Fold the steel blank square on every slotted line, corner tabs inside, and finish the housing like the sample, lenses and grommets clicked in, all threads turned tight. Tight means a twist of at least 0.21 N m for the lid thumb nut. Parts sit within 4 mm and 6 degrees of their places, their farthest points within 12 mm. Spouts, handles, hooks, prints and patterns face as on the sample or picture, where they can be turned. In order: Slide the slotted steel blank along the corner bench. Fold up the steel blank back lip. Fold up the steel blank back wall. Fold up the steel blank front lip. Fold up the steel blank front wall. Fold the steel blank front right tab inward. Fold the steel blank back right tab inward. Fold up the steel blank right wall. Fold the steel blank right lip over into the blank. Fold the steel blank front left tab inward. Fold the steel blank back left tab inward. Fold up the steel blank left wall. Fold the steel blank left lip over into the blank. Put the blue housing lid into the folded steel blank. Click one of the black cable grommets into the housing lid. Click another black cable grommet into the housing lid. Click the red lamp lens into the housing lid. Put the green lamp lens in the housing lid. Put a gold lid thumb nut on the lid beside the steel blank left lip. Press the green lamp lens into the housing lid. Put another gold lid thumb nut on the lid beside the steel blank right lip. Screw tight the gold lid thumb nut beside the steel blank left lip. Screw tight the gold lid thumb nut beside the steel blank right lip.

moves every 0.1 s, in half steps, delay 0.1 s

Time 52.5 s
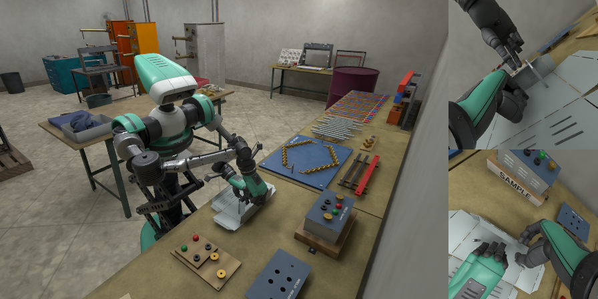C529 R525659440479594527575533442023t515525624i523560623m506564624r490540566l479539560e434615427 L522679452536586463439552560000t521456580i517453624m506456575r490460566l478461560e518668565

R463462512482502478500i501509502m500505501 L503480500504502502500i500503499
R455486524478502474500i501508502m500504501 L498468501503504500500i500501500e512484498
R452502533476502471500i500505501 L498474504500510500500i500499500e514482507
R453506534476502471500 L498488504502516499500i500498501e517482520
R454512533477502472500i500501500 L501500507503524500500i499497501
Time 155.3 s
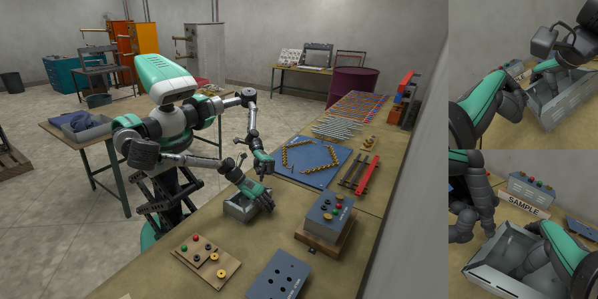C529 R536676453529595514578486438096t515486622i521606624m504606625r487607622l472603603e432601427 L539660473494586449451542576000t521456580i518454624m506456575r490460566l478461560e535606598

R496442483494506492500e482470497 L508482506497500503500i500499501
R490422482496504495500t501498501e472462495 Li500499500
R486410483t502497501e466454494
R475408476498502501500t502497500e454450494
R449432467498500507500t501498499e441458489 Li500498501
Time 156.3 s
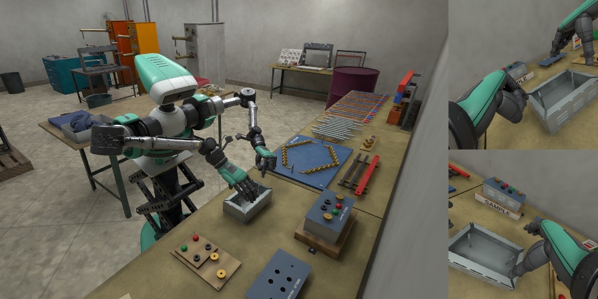C529 R513649437521598506575487435096t515488623i521606624m504606625r487607622l472603603e407585423 L540657475493584447450543575000t521456580i517454624m506456575r490460566l478461560e533607601

R404498447495502519500e415504492
R405498449495502519500e417506497
R407498450495502519500e418522495 Li500498501
R415500454496502517500e428536495
R430500462496502514500
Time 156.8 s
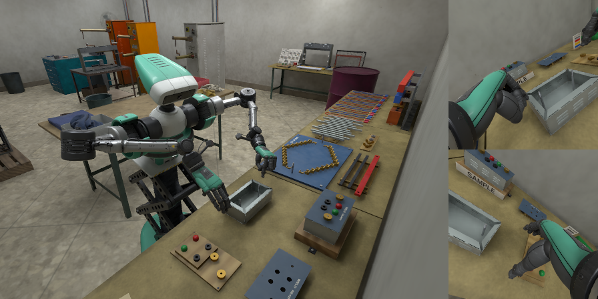C529 R488648424506600502575496434096t515488623i521606624m504606625r487607622l472603603e385588421 L540657475493584447450543575000t521456580i518454624m506456575r490460566l478461560e533607601

R453500474498502510500
R477500488499500506500
R495502497
hold
hold
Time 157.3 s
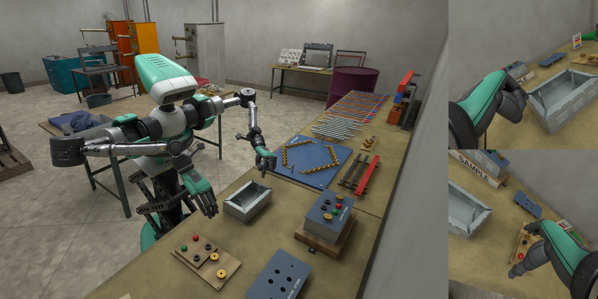C529 R479648419501600500575500433096t515488623i521606624m504606625r487607622l472603603e376593421 L540657475493584447450543575000t521456580i518453624m506456575r490460566l478461560e533607601

hold
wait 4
L497498503
hold
L498498504
hold
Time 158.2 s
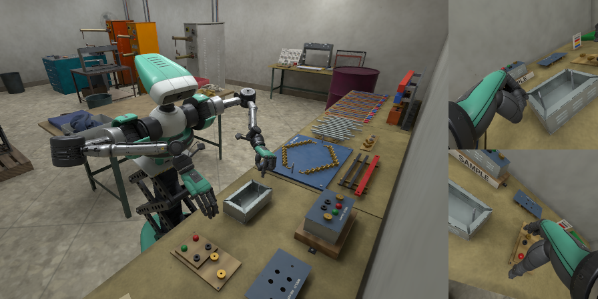C529 R479649419501600500575500433096t515488623i521606624m504606625r487607622l472603603e376593421 L540657475493584447450543575000t521456580i518453624m506456575r490460566l478461560e533607602

hold
hold
L495498497507506496500
L492496494514512491500e504480483
L487492490520516486500e505478475
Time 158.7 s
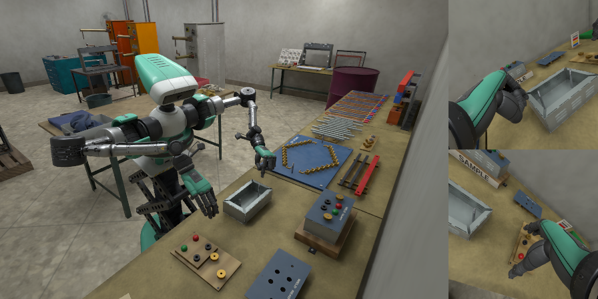C529 R479649419501600500575500433096t515488623i521606624m504606625r487607622l472603603e376593421 L539657475493586450453541578000t521456580i518453624m506456575r490460566l478461560e533606601

L483494488524520485500e507472471
L481496487527522483500e509470467
L483502488526522484500e509480464
L488520492519518489500e510496471
R500498500 L491536495510510494500e509506480
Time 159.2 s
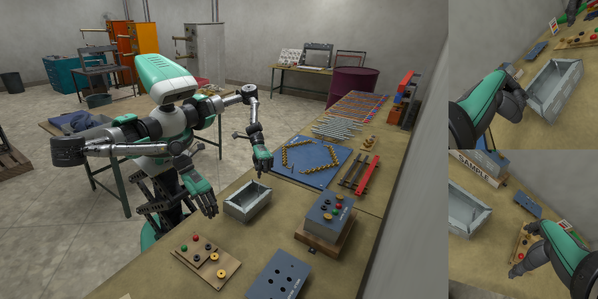C529 R479649419501600500575500433096t515488623i521606624m504606625r487607622l472603603e376593421 L535657473498595470473528592000t521456580i518453624m506456575r490460566l478461560e535600594

L496530498505504496500
L498512501
L500500500500500500500
hold
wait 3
L501504502
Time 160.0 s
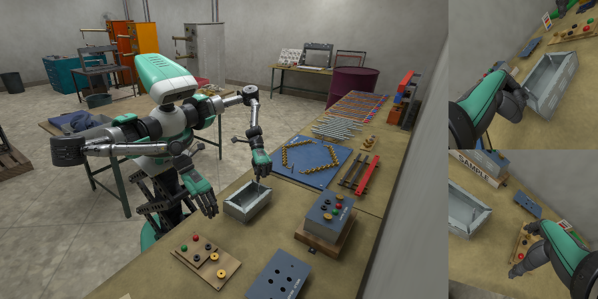C529 R479648419501600500575500433096t515488623i521606624m504606625r487607622l472603603e376593421 L534662473499596473477526594000t521456580i518453624m506456575r490460566l478461560e536601591

L501510502
L501512502
L500510500
L498512501
L498516501i499499500
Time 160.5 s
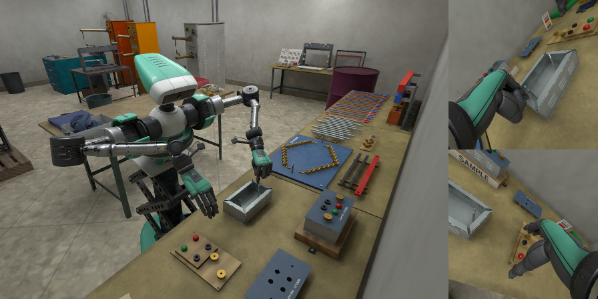C529 R479648419501600500575500433096t515488623i521606624m504606625r487607622l472603603e376593421 L535663473499596473477526594000t521456580i518453624m506456575r490460566l478461560e536602591

hold
hold
hold
L501512502
hold
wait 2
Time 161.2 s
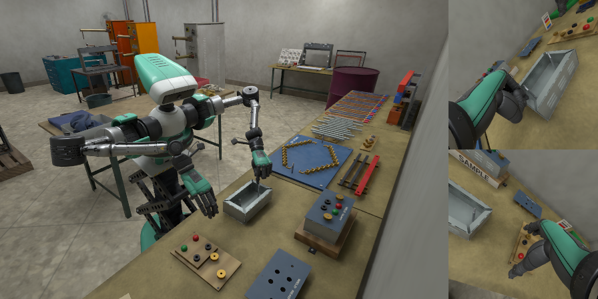C529 R479648419501600500575500433096t515488623i521606624m504606625r487607622l472603603e376593421 L534664473499596472477527594000t521456580i517454624m506456575r490460566l478461560e537602591

L501492502
L500470503i499498501
L500454500i499497501
L500454503500502500500i500498501
L507464518497508497500
